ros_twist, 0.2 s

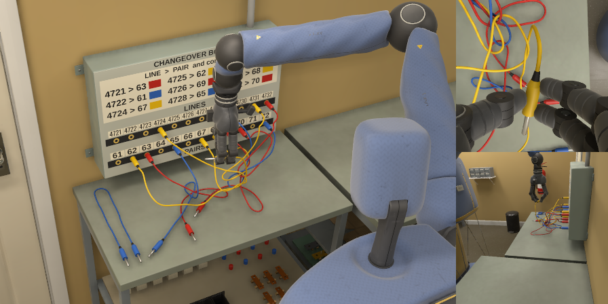R 779 -90 218, 1 3 -100, -97 24 0, 9, tips 0 -16 176, 15 17 177, -15 13 177. Base. Camera -484 616 1312, 69 -40 -60, -48 -88 3

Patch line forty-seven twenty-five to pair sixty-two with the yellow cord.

twist: {linear: {x: 0.089, y: 0.078, z: 0.038}, angular: {x: -0.01, y: -0.04, z: -1.27}}
gripper: {position: 0.000}
thumb: {thumb_x: 0.000, thumb_y: 0.000, thumb_z: 0.000}
index: {index_x: 0.000, index_y: 0.000, index_z: 0.000}
middle: {middle_x: 0.000, middle_y: 0.000, middle_z: 0.000}
cmd_vel: {linear: {x: 0.000, y: 0.000}, angular: {z: 0.00}}
